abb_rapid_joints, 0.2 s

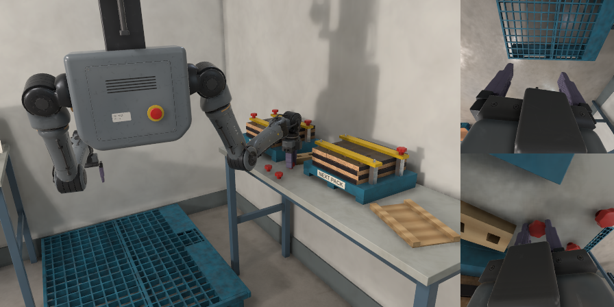R joints 7 18 53 87 19 -106 68, 284 -674 873, 0 0 -100, -64 77 0, 33. L joints 17 -1 -5 86 3 -102 2, 525 214 848, 0 0 -100, 0 -100 0, 94. Torso joints 483. Base. Camera -1144 42 1501, 90 -27 -34, -30 -95 -5
T_ROB_R: MoveAbsJ [6.9,18.0,52.9,86.8,18.8,-106.1,67.6], vmax, fine, tool0;
T_ROB_R: g_MoveTo 32.6;
T_ROB_L: MoveAbsJ [16.5,-0.7,-4.7,85.9,3.0,-102.4,1.8], vmax, fine, tool0;
T_ROB_L: g_MoveTo 94.0;
Set_torso [482.8];
Set_base [0.0,0.0,0.0];

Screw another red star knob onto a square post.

T_ROB_R: MoveAbsJ [7.6,17.2,54.9,87.2,12.8,-106.0,71.7], vmax, fine, tool0;
T_ROB_R: g_MoveTo 22.8;
